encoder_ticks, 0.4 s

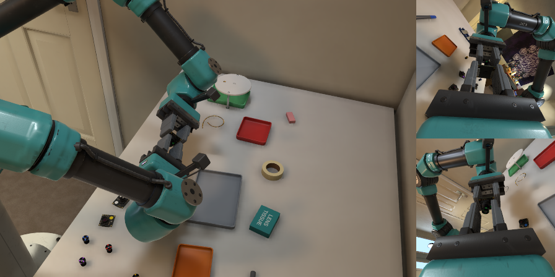R joints 1 52 82 74 78 91, 657 -49 179, -1 100 0, 73 1 -68, 24. L joints -3 54 82 78 74 -90, 659 -8 176, 0 -100 1, -73 1 68, 31. Camera 789 -651 765, -6 74 -67, 99 10 3
2065,2636,2985,2892,2933,3079,24,2016,2660,2980,2932,2893,1019,31

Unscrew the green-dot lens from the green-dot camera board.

2065,2636,2986,2893,2933,3402,1,2016,2659,2980,2934,2890,701,0
